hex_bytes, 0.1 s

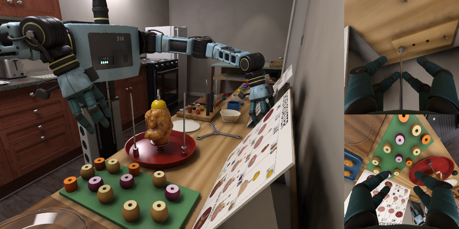R -187 183 473, 37 93 7, -20 1 98, 52, tips 18 -34 131, 19 34 131, -19 34 131, -19 -34 131. L 349 279 695, 25 91 -32, 79 0 62, 60, tips 18 38 131, 19 -38 132, -19 -10 130, -19 8 130. Base. Camera 1197, -1 34 94, 100 2 0

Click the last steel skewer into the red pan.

8008008008008008008928008008008008008008008008008008008007CC7FE782800800800768800800800800800800800800800800800800800800800
